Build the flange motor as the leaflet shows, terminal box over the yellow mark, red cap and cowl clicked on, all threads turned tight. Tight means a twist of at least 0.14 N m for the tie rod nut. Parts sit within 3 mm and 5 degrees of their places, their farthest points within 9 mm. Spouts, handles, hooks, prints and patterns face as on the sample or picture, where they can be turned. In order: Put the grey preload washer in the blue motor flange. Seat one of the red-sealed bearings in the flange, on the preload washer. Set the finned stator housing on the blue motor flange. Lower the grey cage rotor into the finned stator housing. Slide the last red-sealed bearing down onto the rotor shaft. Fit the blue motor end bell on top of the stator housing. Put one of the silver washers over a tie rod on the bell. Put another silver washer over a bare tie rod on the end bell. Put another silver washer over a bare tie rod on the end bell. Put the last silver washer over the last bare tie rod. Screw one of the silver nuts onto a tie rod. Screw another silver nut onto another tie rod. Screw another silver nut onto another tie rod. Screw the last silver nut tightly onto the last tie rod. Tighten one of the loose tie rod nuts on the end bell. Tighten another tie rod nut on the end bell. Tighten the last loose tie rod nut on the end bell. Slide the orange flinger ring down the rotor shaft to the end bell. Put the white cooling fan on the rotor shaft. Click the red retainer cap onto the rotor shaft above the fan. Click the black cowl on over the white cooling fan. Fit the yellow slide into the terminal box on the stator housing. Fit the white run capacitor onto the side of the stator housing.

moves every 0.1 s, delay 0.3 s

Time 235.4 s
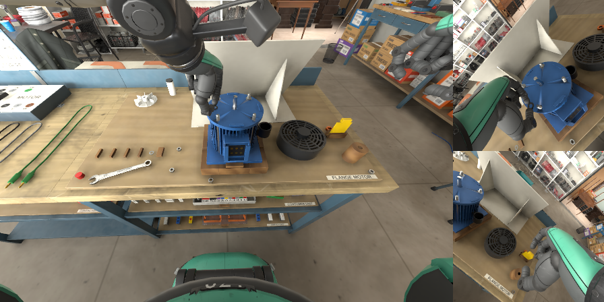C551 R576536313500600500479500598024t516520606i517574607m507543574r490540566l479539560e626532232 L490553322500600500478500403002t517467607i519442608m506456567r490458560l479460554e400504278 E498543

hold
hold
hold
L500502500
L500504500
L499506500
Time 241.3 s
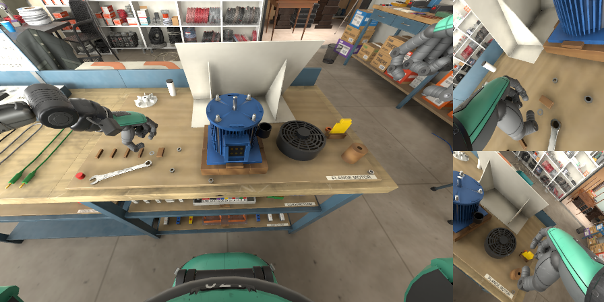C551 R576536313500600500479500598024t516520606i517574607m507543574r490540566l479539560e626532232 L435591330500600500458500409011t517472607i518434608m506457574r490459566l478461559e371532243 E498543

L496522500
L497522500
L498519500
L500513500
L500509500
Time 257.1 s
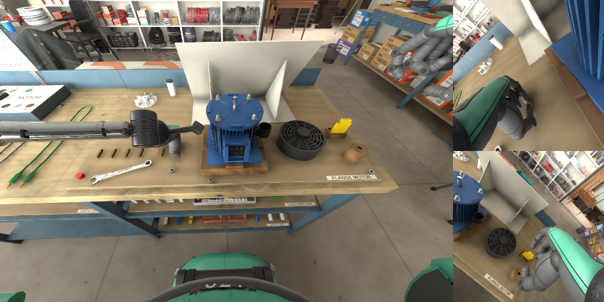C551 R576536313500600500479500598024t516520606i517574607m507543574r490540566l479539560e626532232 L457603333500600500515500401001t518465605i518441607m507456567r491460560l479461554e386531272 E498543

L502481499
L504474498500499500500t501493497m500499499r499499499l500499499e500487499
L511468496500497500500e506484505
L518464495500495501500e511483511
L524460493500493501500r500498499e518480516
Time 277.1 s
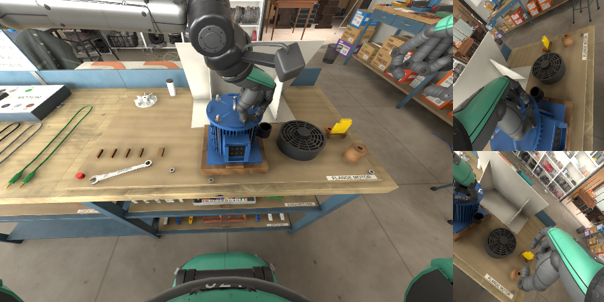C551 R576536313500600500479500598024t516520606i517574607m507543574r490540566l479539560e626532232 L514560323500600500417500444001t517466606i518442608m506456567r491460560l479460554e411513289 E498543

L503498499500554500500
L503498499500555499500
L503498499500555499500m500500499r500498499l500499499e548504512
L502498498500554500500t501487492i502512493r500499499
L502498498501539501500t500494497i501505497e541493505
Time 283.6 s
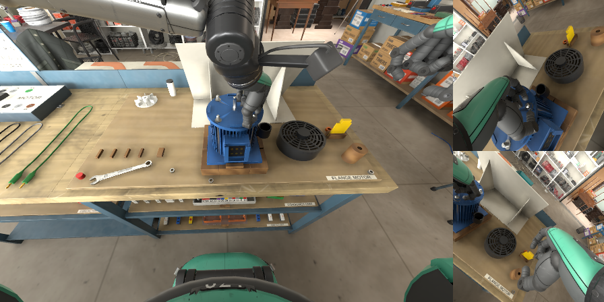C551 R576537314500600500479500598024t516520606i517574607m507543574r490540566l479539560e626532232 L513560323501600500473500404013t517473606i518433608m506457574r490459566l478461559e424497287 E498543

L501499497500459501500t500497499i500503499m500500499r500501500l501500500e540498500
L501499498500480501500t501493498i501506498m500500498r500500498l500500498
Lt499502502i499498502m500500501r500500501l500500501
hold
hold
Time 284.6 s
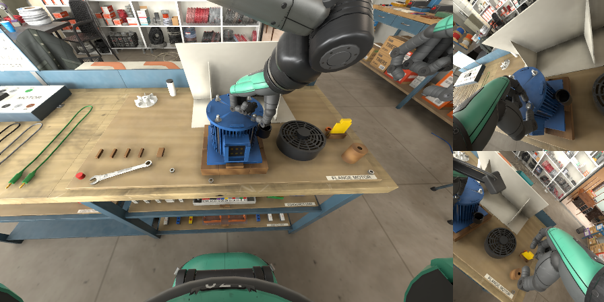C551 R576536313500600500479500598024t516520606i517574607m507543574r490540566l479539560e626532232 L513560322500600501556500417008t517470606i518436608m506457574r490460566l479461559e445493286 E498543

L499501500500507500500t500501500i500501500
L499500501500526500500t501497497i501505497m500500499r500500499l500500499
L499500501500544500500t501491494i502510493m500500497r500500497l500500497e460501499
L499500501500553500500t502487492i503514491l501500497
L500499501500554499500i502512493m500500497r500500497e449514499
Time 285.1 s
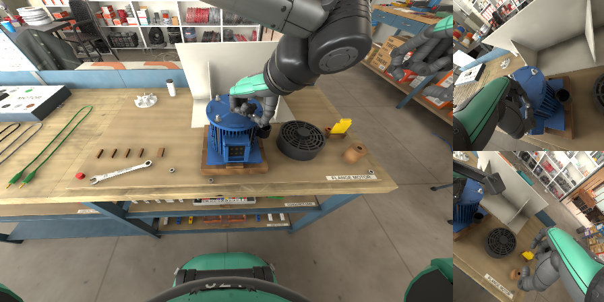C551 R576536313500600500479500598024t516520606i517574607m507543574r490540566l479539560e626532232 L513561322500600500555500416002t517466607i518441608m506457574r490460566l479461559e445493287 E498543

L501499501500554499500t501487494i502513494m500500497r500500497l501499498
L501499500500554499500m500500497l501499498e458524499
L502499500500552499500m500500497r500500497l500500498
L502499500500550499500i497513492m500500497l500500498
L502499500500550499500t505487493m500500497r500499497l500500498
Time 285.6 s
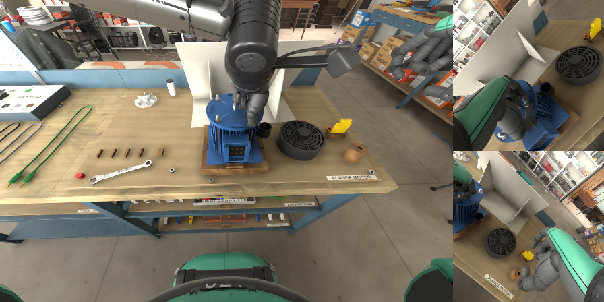C551 R576536313500600500479500598024t516520606i517574607m507543574r490540566l479539560e626532232 L513561323500600500469500405000t518465605i520443607m506457570r490460562l479460556e422499287 E498543

L502499500500550500500e497543513
L502499500500551500500t506486492m500499498r500499498l500499498
L502499500500553499500
L502499499500554499500
L502499498500555500500t503486492m500499499r500499499l500499499e540516515
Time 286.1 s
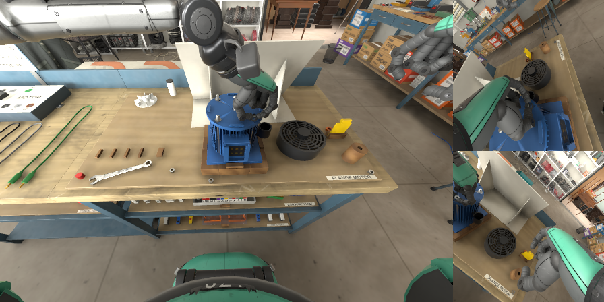C551 R576536313500600500479500598024t516520606i517574607m507543574r490540566l479539560e626532232 L514561323499600500406500466000t516465606i521444608m506457565r490459558l479460553e411516290 E498543

L502499498500555500500e548505513
L502498498501554500500t503487493i501512492e551497509
L501498498501540500500t501494497i500506497
L501498499500521500500t499500500i501500500m500501501r500501501l500501500
Lt499501500i502499500
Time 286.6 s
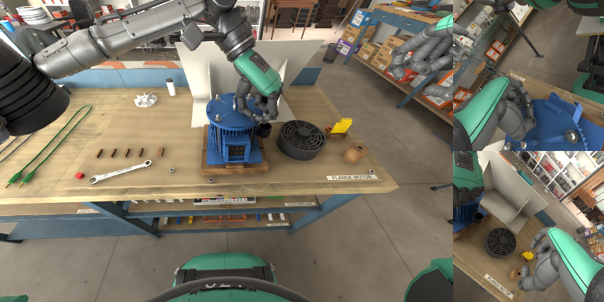C551 R576536313500600500479500598024t516520606i517574607m507543574r490540566l479539560e626532232 L515561323500600500419500558001t518465606i520443608m506455563r490458556l478458551e428528297 E498543

L500499499501498501500t499501499i501499499
L499500500501482502500t499502499i500498499
L499500500501462501500t499504501i500496500e461496495
L499500500501451501500t499508501i499492500m500500504r500500502l500500503
L498499500501447500500t499508501i498494500m500500506r500501506l501501503
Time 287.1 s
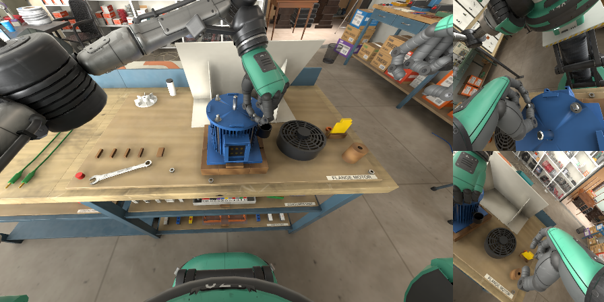C551 R576536313500600500479500598024t516520606i517574607m507543574r490540566l479539560e626532232 L515561323501600499445501584003t519467607i520442608m506456564r490459557l478459551e438528299 E498543

L498500501500447500500t500502499i498496500m500501507l501501506e459482485
L498500501500447500500t500498499i498499500m500500506r500500503l500501504
L498500500500448500500r500500502l500500502
L498500499501451500500r500500502l500500502
L498500499501452500500m500500501e499461486
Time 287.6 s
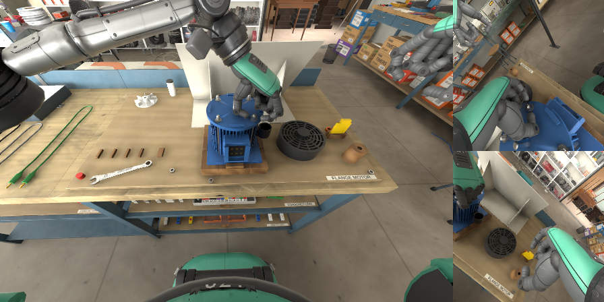C551 R576536313500600500479500598024t516520606i517574607m507543574r490540566l479539560e626532232 L515561323499600500401499517015t517476607i519434608m506456570r491460562l478460555e417524294 E498543

L499500499500452500500r500500502
L500499499500451500500l501500501
L499500499500449500500
L499500499501447500500e538472498
L499500499501447500500l500500501
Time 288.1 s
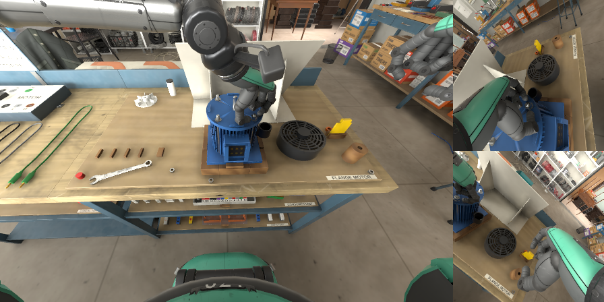C551 R576536313500600500479500598024t516520606i517574607m507543574r490540566l479539560e626532232 L513561323500600500431499428013t517473606i517434608m506456574r491460565l478460558e415503286 E498543

L500499499500447501500i500501500e550482500
L500499499499447501500t500495498i501505498m500500499r499500499l500500499
L501499498500454501500t500496500i500504500m500500501r499500500l500501500
L501500498500472501500t500496501i500504501m500500501
L500500499500489501500t500498501i500504501r500500501l500500501
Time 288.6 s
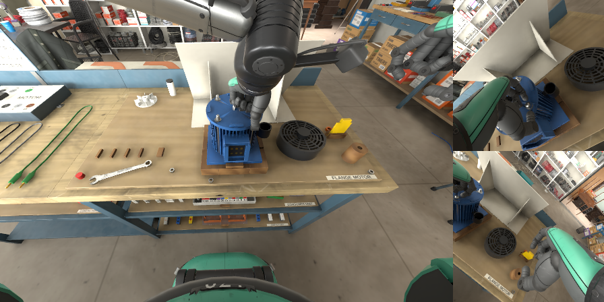C551 R576536313500600500479500598024t516520606i517574607m507543574r490540566l479539560e626532232 L513561323501600500508500400013t517473606i517434608m506456574r491460566l479461560e432493286 E498543

L499500500499499500500t500498500i501505500
L499500499499510500500t500498500i501505500e491497498
L500500500500530500500t500497500i500503500
L500500501500547500500t500497498i500504497m500500499r500500499l500500499
L500500501499554499500t501492495i502510494m500500497r500500497l501500497e449512500
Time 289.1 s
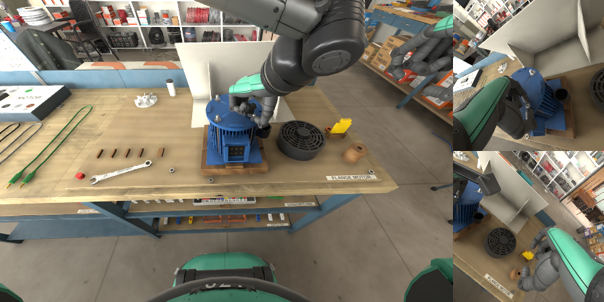C551 R576536313500600500479500598024t516520606i517574607m507543574r490540566l479539560e626532232 L513561322500600500550500413004t517468606i518440608m506457574r490460566l479461560e444493286 E498543

L500500501499554499500t502487492i503515490
L501500500500554499500i503514491m500500497r500500497l501499497
L502499499500553499500t502486493i503515491m500500497r500500497e463527501
L502499499500552499500m500500497r500500497l500500498
L502499499500550499500m500500497r500500497l500500498
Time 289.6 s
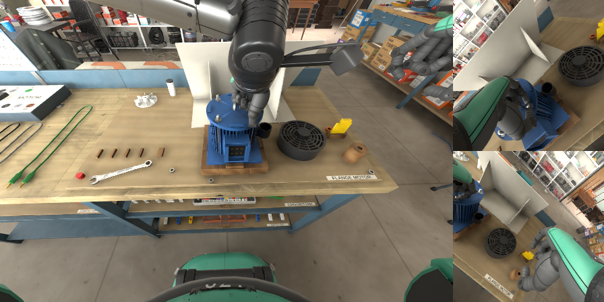C551 R576536313500600500479500598024t516520606i517574607m507543574r490540566l479539560e626532232 L513561323500600500475499403001t518466606i519442608m507456572r490460564l479461557e424496286 E498543

L502499499500550499500t502486492m500500497r500499497l500500498e491544512
L502499499500550500500
L502499499500551500500m500500497r500499498l500499498
L502499498500553500500
L502498498500555500500
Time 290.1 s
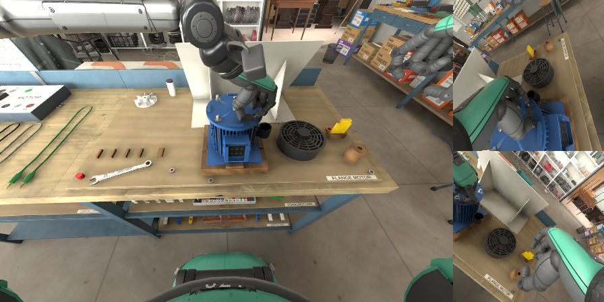C551 R576536313500600500479500598024t516520606i517574607m507543574r490540566l479539560e626532232 L514561324500600501408500461001t518465606i518442608m507456567r490460559l479460554e411514289 E498543

L502498498500555500500m500499498r500499499l500499499e545512514
L501498498500555500500e551500511
L501498498500552500500t501488493i502512493
L501498498500536500500t500495498i501505498m500500501
L500498499501517501500t500501500i500499500m500501501r500501501l500501501
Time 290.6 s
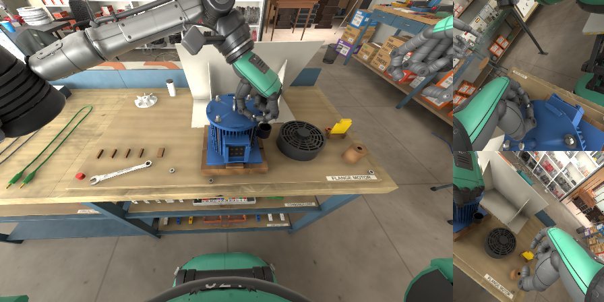C551 R576537313500600500479500598024t516520606i517574607m507543574r490540566l479539560e626532232 L515561323500600500415500553001t518466606i518443608m507456564r490459557l478459552e426528297 E498543

Lt500501500i500498500
L500499500501496501500t500502500i500498500e496494499
L500500501501477501500t500502500i500498500
L499500501501458501500t499505499i499494499m500500501
L498501501500448501500t499507500i499493499m500500505r500500503l500500502e448496491
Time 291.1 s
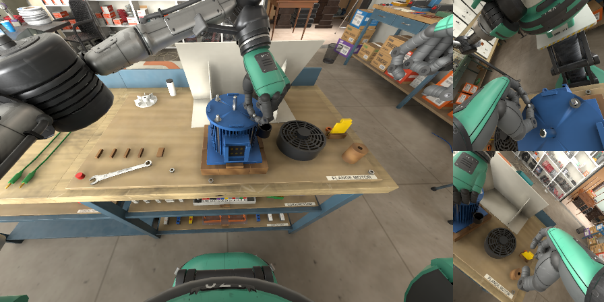C551 R576536313500600500479500598024t516520606i517574607m507543574r490540566l479539560e626532232 L515561323501600500454501589003t518467607i518442608m507456564r490459558l478459552e441528299 E498543

L497500500500446500500t499504500m500500506l500500503
L498499500500445500500t500501500m500500506r500500503l500500503
L499500500500445499500t500498499m500500505r500500502l501501504e463475482
L499500500501447499500t500499500r500500502l501502503
L498500499501449500500t500499500m500500502r500500502l501501503
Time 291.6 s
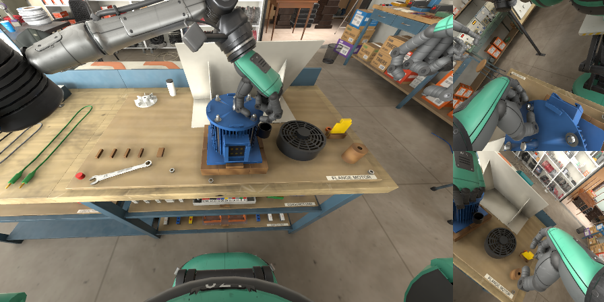C551 R576536313500600500479500598024t516520606i517574607m507543574r490540566l479539560e626532232 L515561323499600500408499539014t517474607i517434607m507456568r490459560l478459554e422525296 E498543

L498500499500451500500r500500502
L499499500500451500500r500500502e511462489
L499500499500449500500r500500502
L499500499501447500500r500500502
L499499499501446501500e541470497
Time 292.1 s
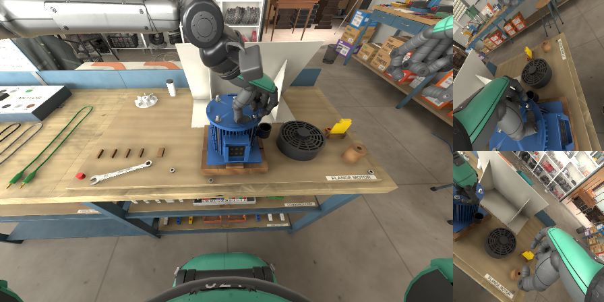C551 R576537314500600500479500598024t516520606i517574607m507543574r490540566l479539560e626532232 L514561323500600500414500448013t517473606i517434607m507457574r490460564l479461559e411510288 E498543

L500499499500445501500
L500499499500445500500t500498500i500501500
L500500499500445501500t501493498i501506498m500500499r500500498l500500499e553489499
L500499498500457501500t500498499i500502499m500500501r499500500l500501500
L501499498500478501500t501493498i501506498m500500498r500500498l500500499
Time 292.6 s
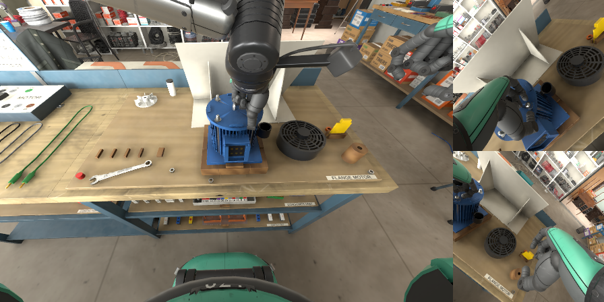C551 R576536313500600500479500598024t516520606i517574607m507543574r490540566l479539560e626532232 L513561323500600500492500400012t517473606i517434607m507457574r490460566l479461559e428493285 E498543

Lt500502501i500498501m500500501r500500501l500500501
hold
Li499497502
hold
Lt500498500i500502500
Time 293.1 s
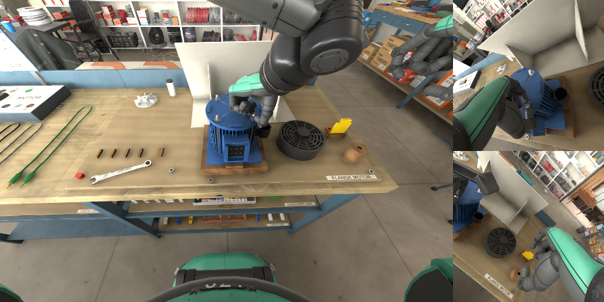C551 R576536313500600500479500598024t516520606i517574607m507543574r490540566l479539560e626532232 L513561322500600501549500413004t518466605i518439606m507457573r490460565l479461559e444490285 E498543

L500500500500498500500t500495500i501505500
L499500500500497500500
L499500500500499500500i501505500
L500500500500506500500t499503500i500505500
L500500501500524500500t500503500i500501500
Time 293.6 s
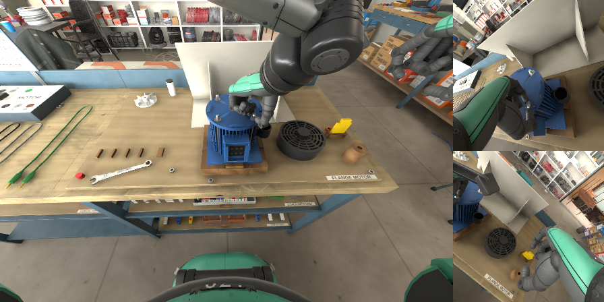C551 R576536313500600500479500598024t516520606i517574607m507543574r490540566l479539560e626532232 L513561322500600500549500413005t518468606i518438608m507457574r490460566l478461560e444491285 E498543

L499500501499543500500t501496497i501505497m500500499r500500499l500500499e459503500
L500500501499552499500t501489495i502510494m500500497r500500497l501500497
L501500501500554499500t501485492i503514491e449517501
L501500501500554499500t501487493m500500497r500500497l501499497
L502499500500554499500t502485493i503515491m500500497r500500497e458527501
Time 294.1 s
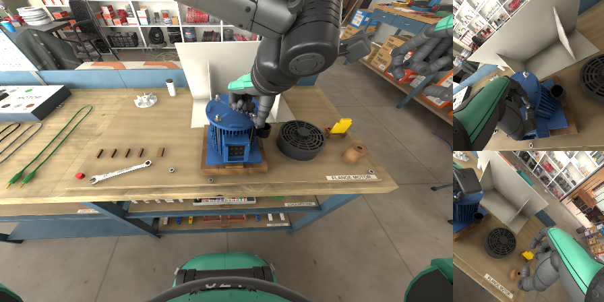C551 R576536313500600500479500598024t516520606i517574607m507543574r490540566l479539560e626532232 L513561323499600500520500402003t518468606i518442608m507457574r490460566l478461560e436491285 E498543

L502499500500552499500m500500497r500500497l500500498
L502499499500549499500m500500497r500500497l500500498
L503499499500548499500m500500497l500500498
L503499499500549500500m500500497r500499497l500499498e498543514
L502499499501551500500
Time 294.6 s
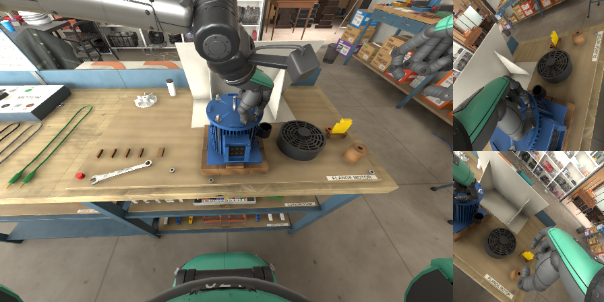C551 R576536313500600500479500598024t516520606i517574607m507543574r490540566l479539560e626532232 L514561323500600500431500428001t517466606i519442608m507457569r490460561l479460555e414503286 E498543

L502499498500553500500m500499497l500499498
L502499498500554500500r499499499
L502499498500554499500e542515515
L502499498500555499500
L501499498501555500500t503485491m500499499r500499499l500499499e553497508
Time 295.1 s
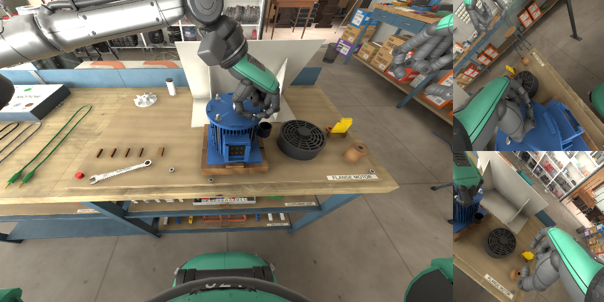C551 R576536313500600500479500598024t516520606i517574607m507543574r490540566l479539560e626532232 L514560323499600500400499508001t517466607i519443608m507456565r490459557l479459552e416523293 E498543

L501499498501543500500
L501499498500522501500
hold
hold
hold
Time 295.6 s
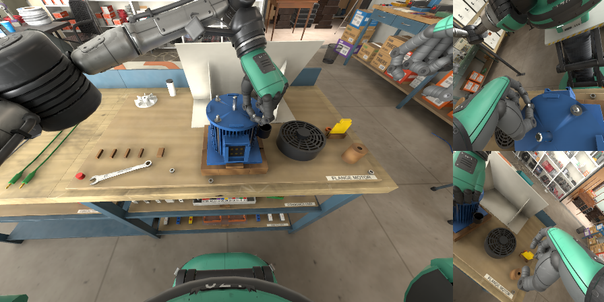C551 R576537314500600500479500598024t516520606i517574607m507543574r490540566l479539560e626532232 L515561323501600500450501587002t518466607i519443608m507455562r490458556l478458551e440528299 E498543

L499498499t501492496i501507496
Lt500499500i500501500
Lt500501500i500499500
L500497499t500502500i500498500
L500496500t500503500i500497500
L500493500501500500500t500503500i500497500
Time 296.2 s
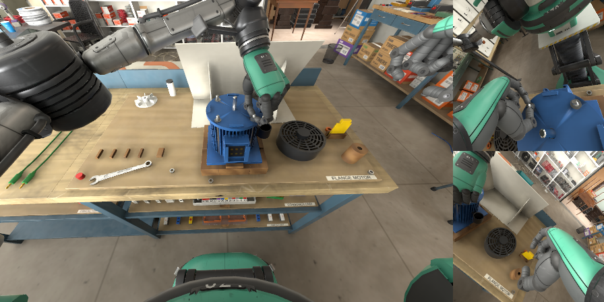C551 R576537313500600500479500598024t516520606i517574607m507543574r490540566l479539560e626532232 L515561323501600499452501587003t518467607i519443608m507455562r490458556l478458551e441527299 E498543

L499487500t500505500i499493500m500501504r500500503l500502503
L499483500t500502500m500501506r500501504l500501503
L500485500i499496500m500500506r500503504l501502505
L500490500m499500506r500501505l501501503e502492499
L500495500i499500499m499501505
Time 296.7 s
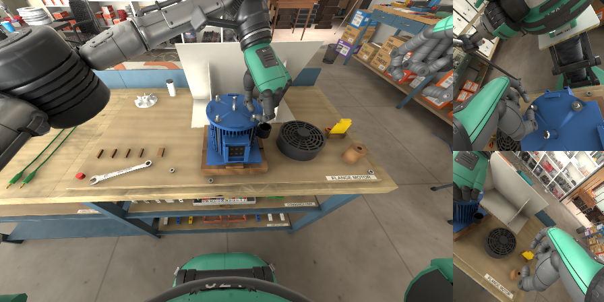C551 R576537314500600500479500598024t516520606i517574607m507543574r490540566l479539560e626532232 L515558323500600500452500588009t518471607i519438608m507455563r490458557l478458551e441526299 E498543

Lm500501504r500500504l500500502
Lr500500502
Lm500500502r500500502l500500502
Rt500502500i500498500 Ll500500502
Rt501507500i500495500 L497499496500497500500r500500501
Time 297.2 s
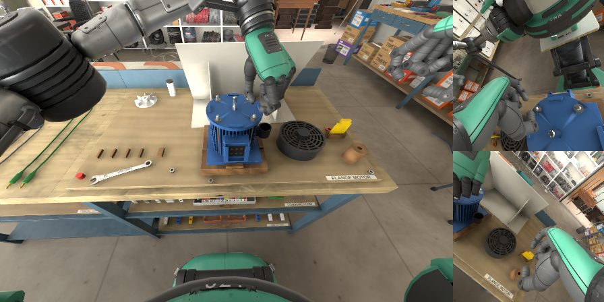C551 R576537313500600500479500598024t516520606i517574607m507543574r490540566l479539560e626532232 L515553323500600500451500587011t518472607i517434607m506457573r490460564l478460557e442523298 E498543

Rt501509500 L494499492500493500500
Rt501503500i501495500 L488498486500488500500l501501501
Ri500495500 L484498480500484500500
Rt500499500 L480498478500482500500
Rt500502500 L479497479499481500500e455497488
R495501500500499500500t499501500i500498500 L479497481499481500500
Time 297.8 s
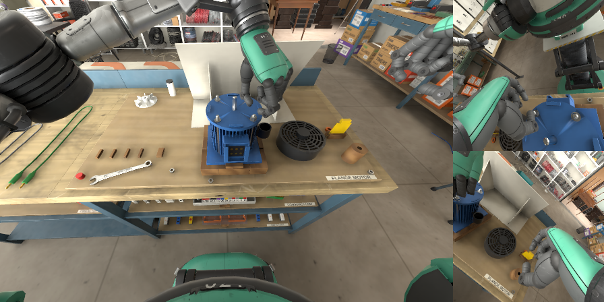C551 R576537313500600500479500598014t517527606i517569607m507543574r490540566l479539560e626532232 L512553320500600500443500582011t518472607i517434607m506457574r490460566l478461559e434523298 E498543

R488502500500498500500t500507498i501492497m500500498r500500498l500501498 L478497483500481500500
R477504500500496500500t500501500i500499500m499500500r501500500l501500500 L477497486500481500500
R466505500500494500500i500502501r500500501 L476496488499481500500
R455508500500491500500t500498501m500500501r500500501l500500501 L475496490499481500500
R448510500500490500500 L474496491500481500500
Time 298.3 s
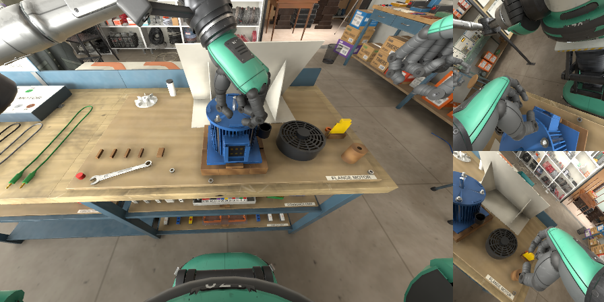C551 R574537314500600500478500598009t517528606i518563607m507543574r490540566l478539559e626532233 L502551309500600501419499559011t518472607i517434607m506457574r490460566l479461560e411523292 E498543

R445510499500489500500 L474495493500481500500e468496473
R444510499500489500500 L473495495500481500500e470495471
R444510500500490501500e486484538 L472495497500481500500
R444509500500490501500 L471494499500481500500
R445510499501489501500 L471495500499481500500
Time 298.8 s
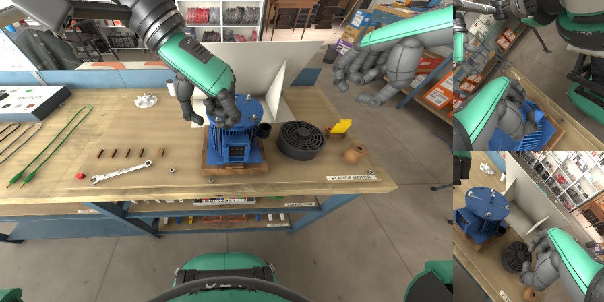C551 R551541313501600500463500593010t517529606i518565608m506543574r490540566l478539560e624527246 L489549304500600501404500527011t518472607i517434607m506457574r490460566l479461560e393522279 E498543

R445512499500489501500 L470495501499481500500
R445512501500489500500 L470494502500481501500
R445514501500489500500e467489540 L470494502500481501500
R447518500501489501500e467493535 L470495501500481500500
R448520500501489501500e466497533 L470495501500481500500
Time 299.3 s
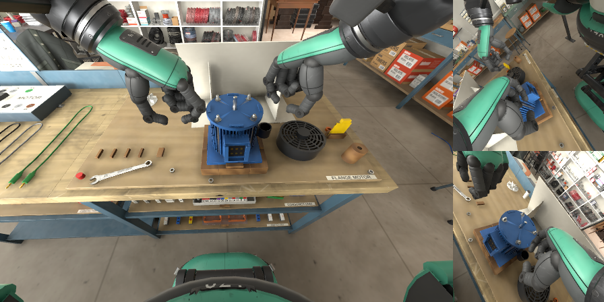C551 R521547313500600500446500584010t517529606i518565608m506543574r490540566l478539560e614520267 L473547304501600500400501492011t518472607i517434607m506457574r490460566l479461560e380522263 E498543

R450524500500490501500e465503531 L470495501500481501500
R452528500500490501500e463504528 L470494502500480501500
R454532501500489501500 L471495501500481500500
R455533501501489501500 L470494501500481500500
R457536500501489500500 L470495501500481500500
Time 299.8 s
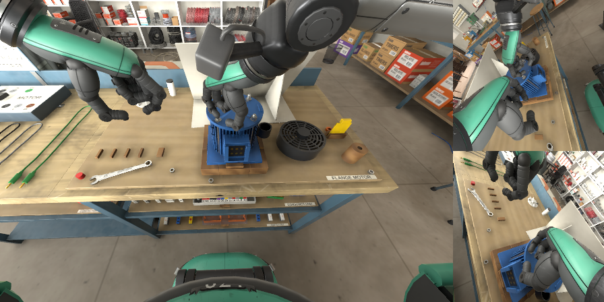C551 R493557313500600500430501572010t517529606i518565608m506543574r490540566l478539560e596517287 L457544304500600500409500458011t518472607i517434607m506457574r490460566l479461560e373525248 E498543

R457535501501490500500 L470494502500481501500
R459534501501490501500 L470495502500481501500
R463532501501491501500e467516511 L470495502500481500500
R473528501500493501500e475513507 L471494501500481500500
R483524502500496500500e484511504 L471494501500481501500
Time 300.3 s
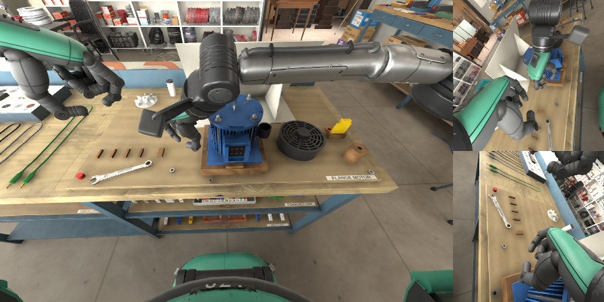C551 R467577312501600500416501555010t517529606i518565608m506543574r490540566l478539560e571526300 L440541305500600500432500427011t518472607i517434607m506457574r490460566l479461560e369529233 E498543

R492518502e492509502 L471494501500481501500
R498514501e498507501 L471494501500480500500
R501508501e501504500 L471495501500481500500
L473495502500483501500
L479496501500487501500
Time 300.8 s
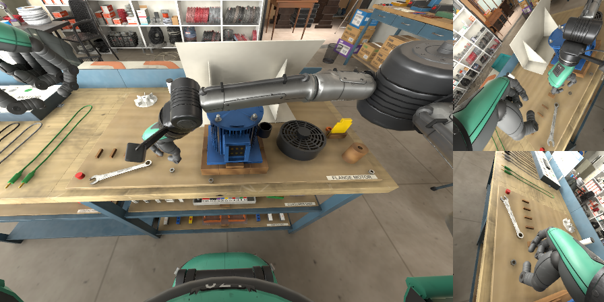C551 R456588312501600500412501547010t517529606i518565608m506543574r490540566l478539560e563530302 L426538306500600500458500409011t518472607i517434607m506457574r490460566l479461560e369531226 E498543

L486498501499491501500
R500500500 L493499501500495500500
hold
hold
L501499499
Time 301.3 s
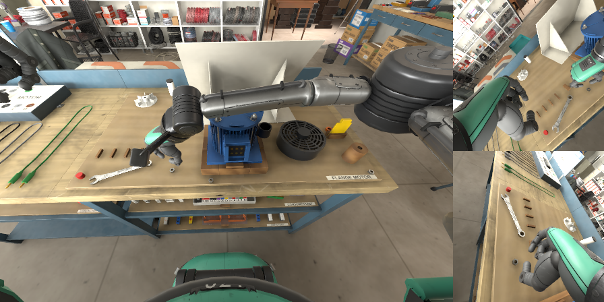C551 R456591313500600500412500547010t517529606i518565608m506543574r490540566l478539560e563531302 L413536306500600500486500401011t518472607i517434607m506457574r490460566l479461560e369532222 E498543

hold
hold
R501499499
R501499498
hold
R501500499
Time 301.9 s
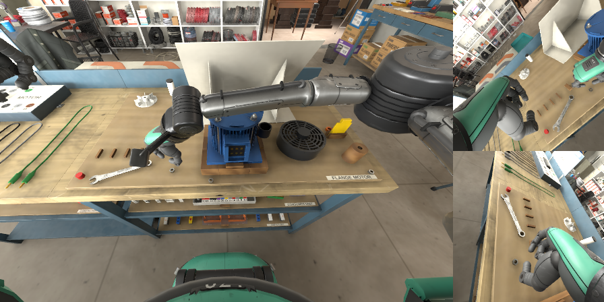C551 R456591313500600500412500547010t517529606i518565608m506543574r490540566l478539560e563531302 L413536306500600500486500401011t518472607i517434607m506457574r490460566l479461560e369532222 E498543

hold
hold
R500503500500498500500
R499508499500496500500
R499514499500493501500
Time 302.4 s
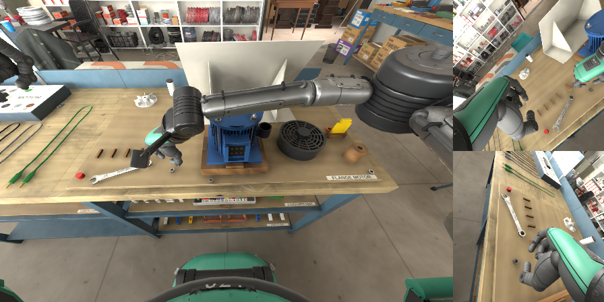C551 R456590312500600500412500547010t517529606i518565608m506543574r490540566l478539560e563531302 L413536306500600500486500401011t518472607i517434607m506457574r490460566l479461560e369532222 E498543

R499518499500491501500
R500517500500492500500
R500513500500495500500
R500512500
R500513500500499500500
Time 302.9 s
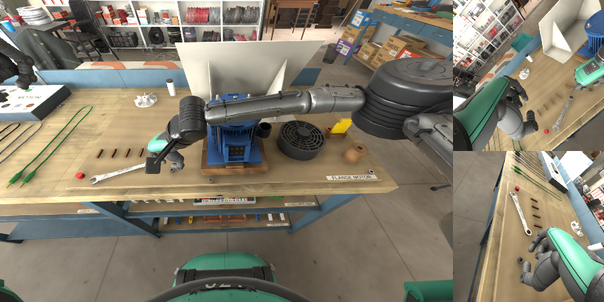C551 R456598312500600500407500536010t517529606i518565608m506543574r490540566l478539560e563535302 L413536306500600500486500401011t518472607i517434607m506457574r490460566l479461560e369532222 E498543

R500512499
R500509500
hold
hold
R501502500i499501501
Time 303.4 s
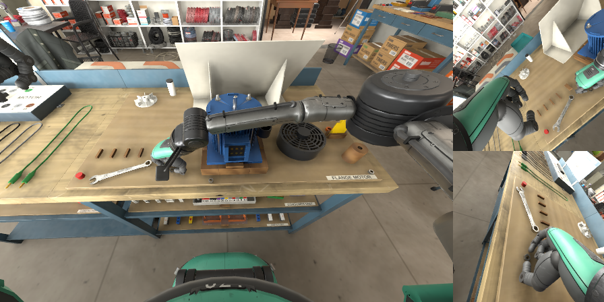C551 R456603312500600500406500534010t517529606i518565608m506543574r490540566l478539560e563538302 L413536306500600500486500401011t518472607i517434607m506457574r490460566l479461560e369532222 E498543

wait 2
R500501500t501500501i499502501
Rt501503501i500498501
Rt501505500i501496501
R500501500
Ri500495500
Rt500502500i500495500
Ri500495500
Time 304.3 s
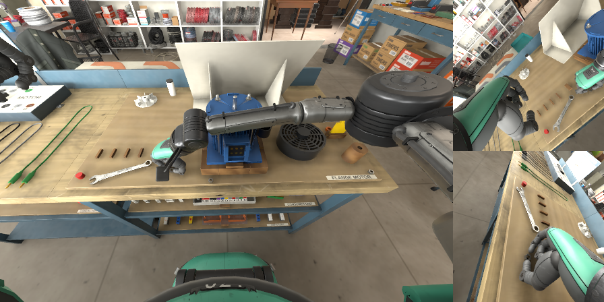C551 R456603312500600500406500534006t518532607i518563608m506543574r490540566l478539560e563539302 L413536306500600500486500401011t518472607i517434607m506457574r490460566l479461560e369532222 E498543

Rt500499500i500499500
Rt500500499i500498499m500500499r500500499l501500499
Rt500504497i501495497m500500497r500500497l501500497
Rt500507496i501493496
Rt501506497i501494497m500500497r500500497l501500497
